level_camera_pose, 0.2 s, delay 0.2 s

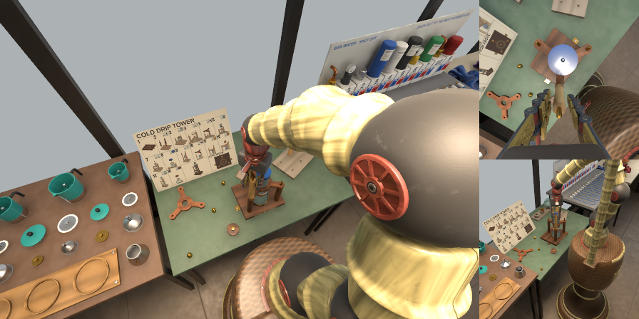R 46 689 382, 0 100 0, 87 0 -48, 33. Base. Head -23 55. Camera 961, 0 82 57, 100 0 0
R512672345500600500587500452033 B500500500 E500500

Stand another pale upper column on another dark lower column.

R512671345500600500588500452033
